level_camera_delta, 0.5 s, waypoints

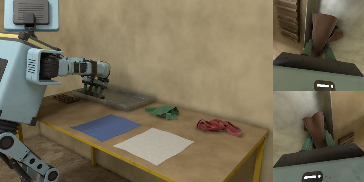R -292 539 1853, -25 92 -31, -60 -40 -70, 39. L -386 538 1930, -25 92 -31, 60 40 70, 38. Base. Camera 1366, 0 26 97, 100 -1 0

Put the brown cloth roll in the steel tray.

R509500510505500497518 L508499510504500497519 B500500500
